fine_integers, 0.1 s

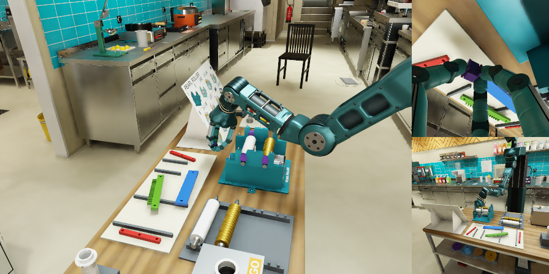R 645 20 97, 17 18 -97, -73 69 0, 10, tips 0 -28 152, 6 3 153, -5 3 154. Base. Camera 78 701 603, 59 -66 -47, -75 -66 -3
64542,1961,9676,-11503,26761,1415,1039,0,-2764,15201,570,329,15338,-543,313,15363,0,0,0

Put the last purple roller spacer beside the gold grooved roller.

61291,-1549,13563,-10233,27364,1222,1693,0,-1320,14646,-1553,-926,13784,1632,-972,13783,9,0,1
